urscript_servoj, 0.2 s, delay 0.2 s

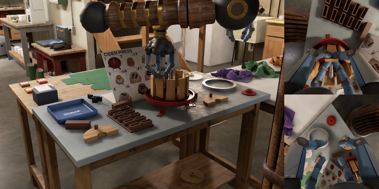R joints 85 105 -88 128 103 -82 -47, 496 -418 328, 0 0 -100, 0 100 0, 70, tips 0 -45 179, 44 0 179, 0 44 179, -44 0 179. L joints 39 86 -95 118 84 -87 -40, 570 92 198, 0 0 -100, 50 87 0, 13, tips 0 18 175, 15 4 175, -3 -15 175, -15 -3 175. Torso joints 403. Camera -432 1005 605, 73 -58 -35, -63 -78 -1
servoj([1.4768, 1.8304, -1.5346, 2.2346, 1.7945, -1.4350, -0.8242]) # right
rq_move(164) # right
set_thumb([0.000, -0.045, 0.179]) # right
set_index([0.044, 0.000, 0.179]) # right
set_middle([0.000, 0.044, 0.179]) # right
set_ring([-0.044, 0.000, 0.179]) # right
servoj([0.6822, 1.5032, -1.6620, 2.0679, 1.4667, -1.5245, -0.7012]) # left
rq_move(238) # left
set_thumb([0.000, 0.018, 0.175]) # left
set_index([0.015, 0.004, 0.175]) # left
set_middle([-0.003, -0.015, 0.175]) # left
set_ring([-0.015, -0.003, 0.175]) # left
set_torso([0.403])

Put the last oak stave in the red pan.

servoj([0.6841, 1.4969, -1.6686, 2.0663, 1.4573, -1.5210, -0.7015]) # left
rq_move(255) # left
set_thumb([-0.001, 0.006, 0.168]) # left
set_index([0.000, -0.012, 0.165]) # left
set_middle([0.006, 0.002, 0.164]) # left
set_ring([0.003, 0.013, 0.163]) # left
